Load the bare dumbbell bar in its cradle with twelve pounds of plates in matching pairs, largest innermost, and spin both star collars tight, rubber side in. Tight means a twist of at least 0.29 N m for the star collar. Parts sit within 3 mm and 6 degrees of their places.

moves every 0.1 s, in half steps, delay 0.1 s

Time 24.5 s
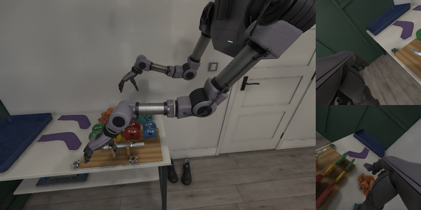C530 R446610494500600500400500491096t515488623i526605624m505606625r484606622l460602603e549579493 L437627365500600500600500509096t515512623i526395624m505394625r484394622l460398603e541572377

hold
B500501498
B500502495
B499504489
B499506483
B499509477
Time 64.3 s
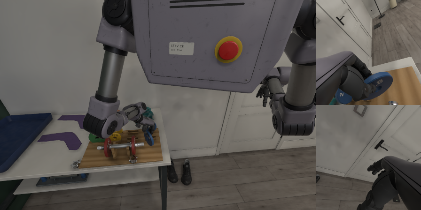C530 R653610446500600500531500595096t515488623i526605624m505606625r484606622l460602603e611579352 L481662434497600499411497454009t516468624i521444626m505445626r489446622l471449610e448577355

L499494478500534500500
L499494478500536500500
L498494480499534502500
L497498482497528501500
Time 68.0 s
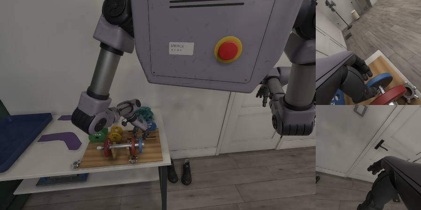C530 R653610446500600500531500595096t515488623i526605624m505606625r484606622l460602603e611579352 L468660425480598499402480496025t516474624i522433625m505434625r488435622l468436609e440574356

L504492500499494525500l500499500
L503496502499496518500
L502498501
L502498501
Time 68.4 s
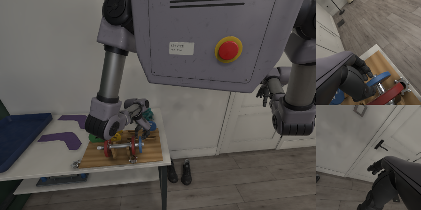C530 R653610446500600500531500595096t515488623i526605624m505606625r484606622l460602603e611579352 L468658425463593496408462491021t516471624i522435625m505435625r488435621l468434609e451578353

hold
hold
Lt499502500i500498500m500498500r500498500l500498500
Lt499505500i500495500m500495500r500495500l499495500
Lt500509500i501492500m500492500r499492500l498492500
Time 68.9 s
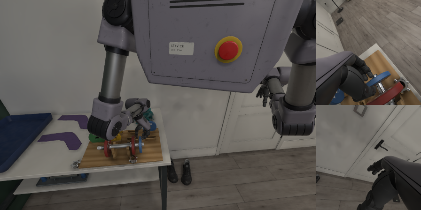C530 R653610446500600500531500595096t515488623i526605624m505606625r484606622l460602603e611579352 L468658425461592496408461491022t515471624i522435625m505435625r488434621l468434609e452578353

Lt500511500i501490500m500490500r499490500l498490500
Lt500511500i501489500m500489500r499489500l498490500
Lt500511500i501489500m500489500r499489500
Lt500511500i501489500m500489500r499489500l498490500
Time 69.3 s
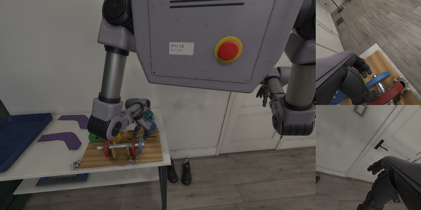C530 R653610446500600500531500595096t515488623i526605624m505606625r484606622l460602603e611579352 L469658425462592496408461491045t515483624i523424625m505424625r487423622l466422610e452578353

Lt500511500i501489500m500489500r499489500l498490499
Lt500512500i501489500m500489500r499489500l498490498
Lt500512500i501489500m500489500r499490500l498492497
L484502500t500511500i501489500m500489500r499490500l498490496
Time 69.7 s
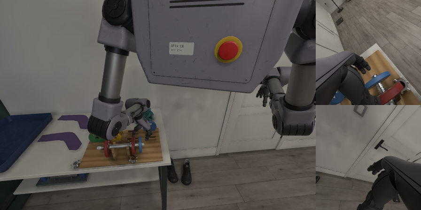C530 R653610446500600500531500595096t515488623i526605624m505606625r484606622l460602603e611579352 L469658425462592496408461491072t515497624i524409625m505409625r485409622l463411609e452578353

L459504499t500510499m500489500r499490500l498492496
L451514497t500508499i501495500m500491500r499491500l499493497
L464528498i500496499
L478528499r500498500
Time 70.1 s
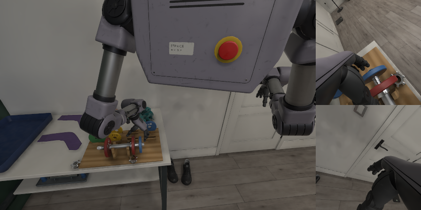C530 R653610446500600500531500595096t515488623i526605624m505606625r484606622l460602603e611579352 L462660424461592496408461491096t515510624i526398625m505396626r484396622l461401605e445576354

L479514500
L478504499
L476500498
L471500497m500502500
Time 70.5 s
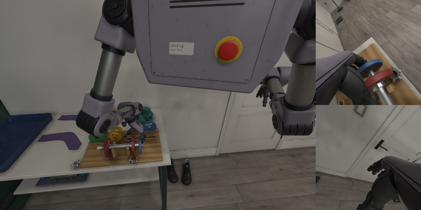C530 R653610446500600500531500595096t515488623i526605624m505606625r484606622l460602603e611579352 L457663424462592496408462491096t515512623i526393624m505392625r484393622l460398603e442575355

L471500497
L476500498i500503501
L480500498m500503500
L483500497i500503501
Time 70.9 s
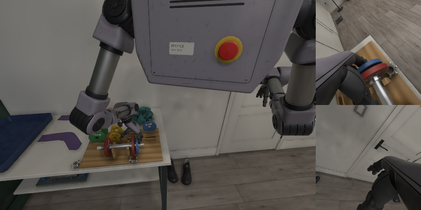C530 R653610446500600500531500595096t515488623i526605624m505606625r484606622l460602603e611579352 L452663424462592496408462491096t515512623i526393624m505392625r484393622l460398603e437573356

L485500498i500503501
L488500497i500504501m500503501
L489500498m500504501
Li499506502
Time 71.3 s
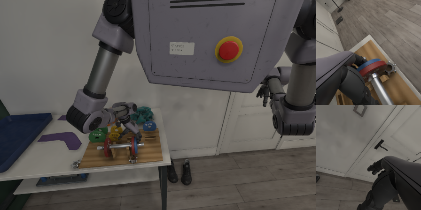C530 R654610446500600500531500595096t515488623i526605624m505606625r484606622l460602603e611579352 L450663423462593496408462491096t515512623i526392623m505391624r484392621l460398603e435572356

Lm500506501r500502500
Li499507502r500503500
Li499508502m500507502
L494496499i499509503r500503501
L507480500i499510503m500507502
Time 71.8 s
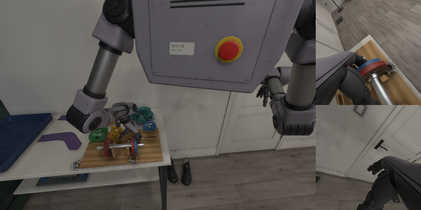C530 R654610446500600500531500595096t515488623i526605624m505606625r484606622l460602603e611579352 L450663423463593496408462491096t515512623i526393623m505392625r484393621l460398603e435572356

L519464504501498503500t500493502i499511504m500504501r500503501l500501501
L521448512502492501500t500490502i499505502m500500499r500501500l501504502
L520446521503486499500t500488501i500499500m500497499l501506503
L518466533504476498500t500488500i500495499r500499500l502507504
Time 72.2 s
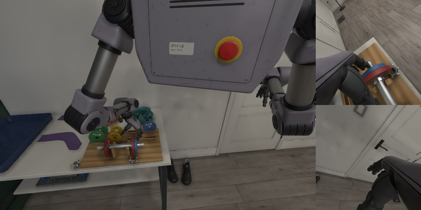C530 R653610446500600500531500595096t515488623i526605624m505606625r484606622l460602603e611579352 L454655425462592496409462487092t515505625i525401626m505395626r484396622l461402605e435571354

L521488540505466496500t500490500l501506503
L523498544506462494500t500491500l502507502
L521500543506464494500t500490500l502509502
L521498547507464495500t500491500l502509500
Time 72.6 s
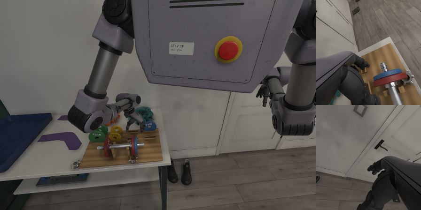C530 R653610446500600500531500595096t515488623i526605624m505606625r484606622l460602603e611579352 L459652434467594490414465464081t515492625i526399626m505394625r484395622l464413610e436572357

L522498545507464495500t500491500l502508499
L521500543506464494500t500493499i501500500m500501500l498492497
L520500542506464494500t501482497i500507502m500505501r500502500l496482496
L520500544507464495500t500498500i500501500m500503500r500503500l500502500
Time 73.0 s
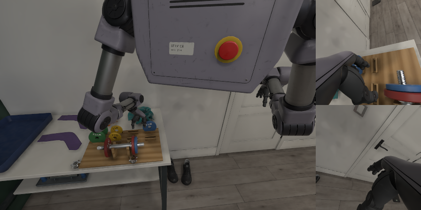C530 R653610446500600500531500595096t515488623i526605624m505606625r484606622l460602603e611579352 L463652443474596486426471440070t515481624i525399626m505394625r484395622l464415609e441576361

L521500543506464497500i500502499m500505500r501506500l503512501
L521500543506466497500i500503498m500507499r501508500l503516501
L521500543507466495500i500504498m500510500r501510500l501503500
L521498543507464495500m500511500r501510500l501503500
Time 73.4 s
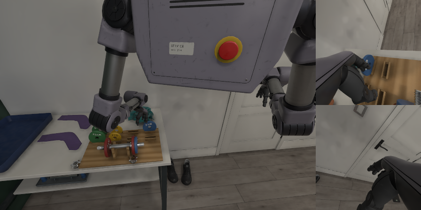C530 R653610446500600500531500595096t515488623i526605624m505606625r484606622l460602603e611579352 L468652453481597484444476420061t515480624i525407627m505402625r485403622l466423609e448579365

L520498544507464495500i500504499m500511500r501511500
L520500544507464495500i499507500m500511500r501511500
L520500542505464496500i499510500m500511500r501511500
L521500543506464497500i499510500m500511500r501511500
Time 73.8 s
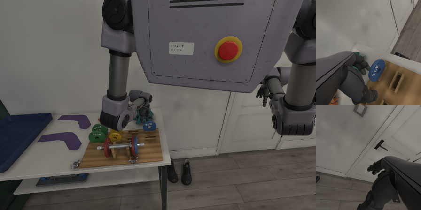C530 R653610446500600500531500595096t515488623i526605624m505606625r484606622l460602603e611579352 L473652463490598485468482407051t515480625i524413625m505416625r486417622l466425609e456582369

L521500543507464495500i499510500m500505500r500505500
L520502542507464495500i500505500m500504500r500504500
L519506539506466497500i500505500m500502500
L517516531505468496500t501487497i500506499m500504499
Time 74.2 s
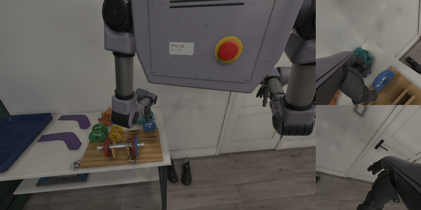C530 R653610446500600500531500595096t515488623i526605624m505606625r484606622l460602603e611579352 L477652471497599487491487401042t515480625i523424625m505424625r487424622l466425609e464584375

L511524520505474496500t501500500i500501500m500501500
L505528512503486499500t500503500i500500501
L501526505502496501500i500499500
L501516503
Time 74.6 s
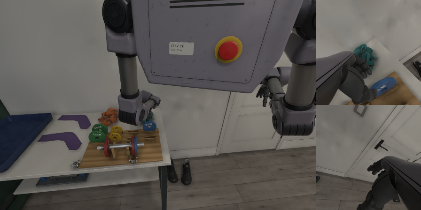C530 R653610446500600500531500595096t515488623i526605624m505606625r484606622l460602603e611579352 L479657476501599490509490401038t515479624i523426626m505426625r487426622l466425609e470584379

Lt500501500
hold
hold
L498518499t500498500i500501500m500502500r500503500l500502500
L498536499t500495500i500504500m500505500r500506500l501505500
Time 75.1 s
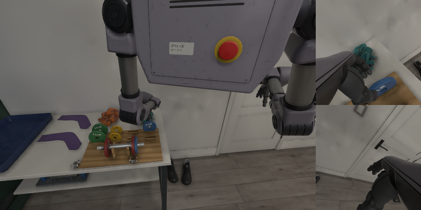C530 R653610446500600500531500595096t515488623i526605624m505606625r484606622l460602603e611579352 L480659476501599490509490401039t515480624i523427625m505426625r487426622l466425609e471584380

L501542498m500505500
L502540501t500496500i500504500m500504500r500504500l501504500
L500536500i500500501m500501500
L498530499t501489498i500505499m500503499r500504500l501505500
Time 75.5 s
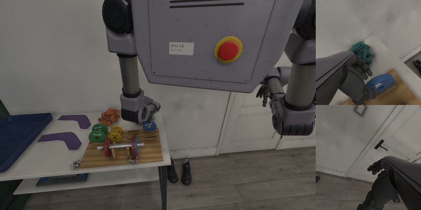C530 R653610446500600500531500595096t515488623i526605624m505606625r484606622l460602603e611579352 L480667476501599490509490401030t515476624i522431625m505431625r487432622l467430609e473584383

L500518500t500499500i500502500m500503500l501502500
Lt500498500i500505500m500505500r501506500l501505500
L500502500t499500501r501506500l501505500
Li500504500m500505500r501506500l501505500
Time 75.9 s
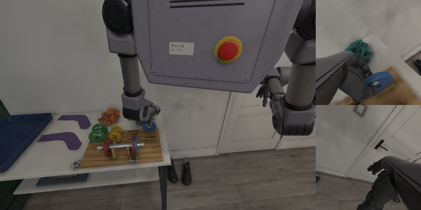C530 R653610446500600500531500595096t515488623i526605624m505606625r484606622l460602603e611579352 L479671476501599490509490401022t515471624i522434625m505435625r488436622l468434609e473584385

L500502500t500497500i500505500m500505500r501506500l501505500
Lt500496500i500505500m500505500r501506500l501505500
Lt500496500i500505500m500505500r500501499l501505500
Lt500501500i500505500m500505500l501505500
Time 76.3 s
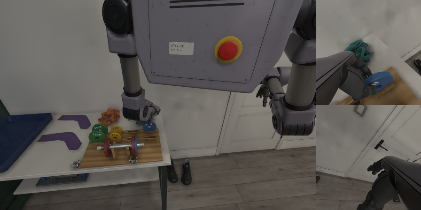C530 R653610446500600500531500595096t515488623i526605624m505606625r484606622l460602603e611579352 L479672477501600490509490401015t515469624i522440625m505441625r488442623l469441609e473584386

Li500505500m500500499l501505500
Lt501489497i500504498m500503498r500502499l501502500
Lt503473491i499509496m500505497r500502499
Lt505462483i499516492m500510496r500504499
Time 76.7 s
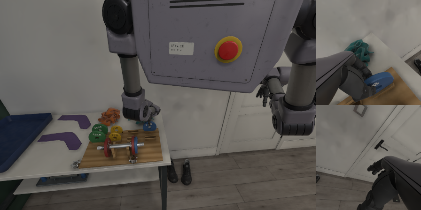C530 R653610446500600500531500595096t515488623i526605624m505606625r484606622l460602603e611579352 L479672477501600490509490401013t515470624i521443626m505442625r488443621l471447610e473584386

L501492498502500501500t505463482i498519491m500511495
L501478498504500500500t505464483m500512495r500505498l500501500
L500456500509498501500r500506497
L499432502511494502500t505465483
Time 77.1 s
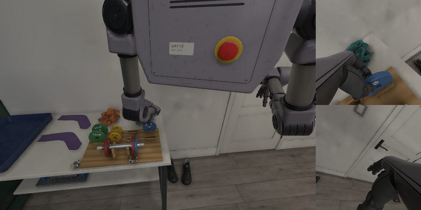C530 R653610446500600500531500595096t515488623i526605624m505606625r484606622l460602603e611579352 L480670476500600491509491401010t515466624i521442625m505442626r488442622l471446610e473584384

L501408503507486500500
L500394504503478499500
L493392500502472501500
L478400490500468500500
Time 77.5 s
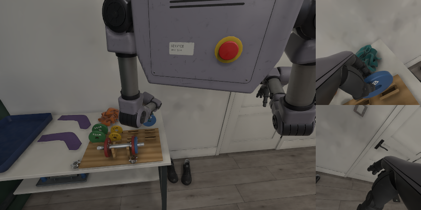C530 R653610446500600500531500595096t515488623i526605624m505606625r484606622l460602603e611579352 L479653476501600497519497402009t515466624i521442625m505442626r488443621l471447610e472584375

L457420475500466500500i498521491m500512494r500504499
L433446461500466500500
L418472450499466502500
L409486445499468502500
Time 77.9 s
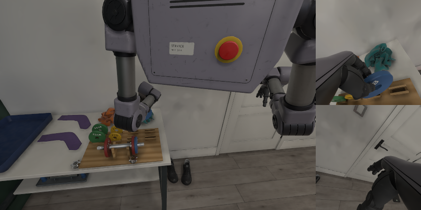C530 R653610446500600500531500595096t515488623i526605624m505606625r484606622l460602603e611579352 L471637470502600498543497410009t515466624i521441626m505442626r488443621l471447610e467584368

L409494445500470500500
L409496445500472500500
L412496444499472502500
L410494443499470502500
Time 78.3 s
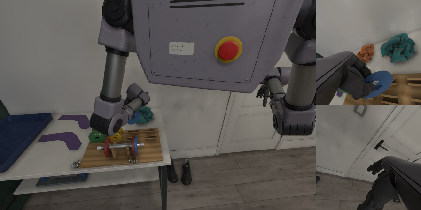C530 R653610446500600500531500595096t515488623i526605624m505606625r484606622l460602603e611579352 L451636457502600498563497422009t515466624i521441626m505442626r488443621l471447610e449578359

L409494442500470500500t504466483i498521490r500505498
L409494442500472500500
L412494444499472502500
L410494443499470502500
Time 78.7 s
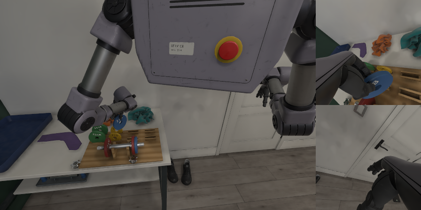C530 R653610446500600500531500595096t515488623i526605624m505606625r484606622l460602603e611579352 L432636444503600498578497438009t515466624i521442626m505442626r488443621l471447610e429567352

L409496445500470500500
L409494445500472500500
L409496442499472502500
L409498442499470502500
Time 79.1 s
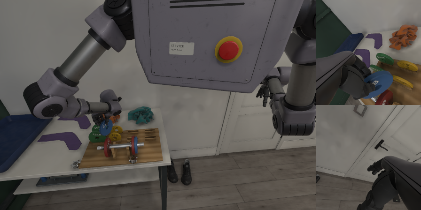C530 R653610446500600500531500595096t515488623i526605624m505606625r484606622l460602603e611579352 L415636433503600499589497454009t515466624i521442626m505442626r488443621l471447610e411549351

L419512448500468500500
L430538457500464500500
L449564468499464502500
L475586483499468502500
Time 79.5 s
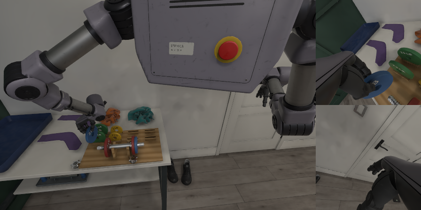C530 R653610446500600500531500595096t515488623i526605624m505606625r484606622l460602603e611579352 L395640420503600500598497479009t515466624i521442626m505442626r488443621l471447610e404539353

L495588497500472500500
L506582501500478500500
L511558502499486502500t503466484
L515536502
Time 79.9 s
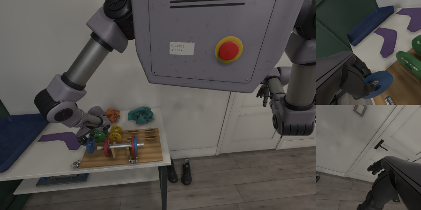C530 R653610446500600500531500595096t515488623i526605624m505606625r484606622l460602603e611579352 L392660417504600500600496501009t515466624i521442626m505442626r488443621l471447610e419559353

L512516503
L505502503
hold
hold
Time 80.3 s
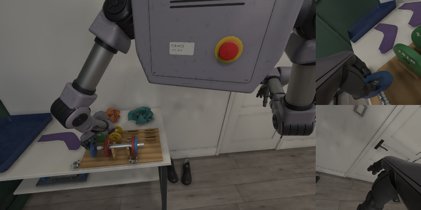C530 R653610446500600500531500595096t515488623i526605624m505606625r484606622l460602603e611579352 L395666417503600500600497504009t515466624i521442626m505442626r488443621l471447610e426565355

hold
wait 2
L496494502
hold
hold
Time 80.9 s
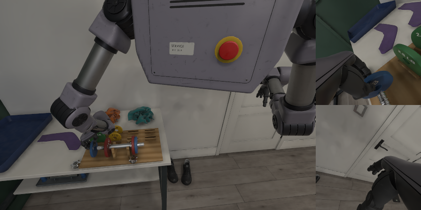C530 R653610446500600500531500595096t515488623i526605624m505606625r484606622l460602603e611579352 L395666418503600500600497504009t515466624i521442626m505442626r488443621l471447610e426565355

hold
L506494501501500498500
L512494503
L514496504
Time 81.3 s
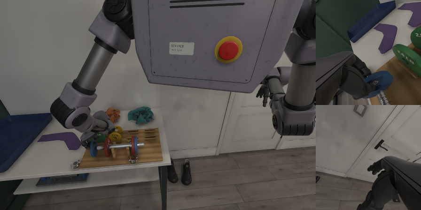C530 R653610446500600500531500595096t515488623i526605624m505606625r484606622l460602603e611579352 L396665418504600500600496504009t515466624i521442626m505442626r488443621l471447610e426565355

L512496503500502500500
L511494502
L511494502
L510494503
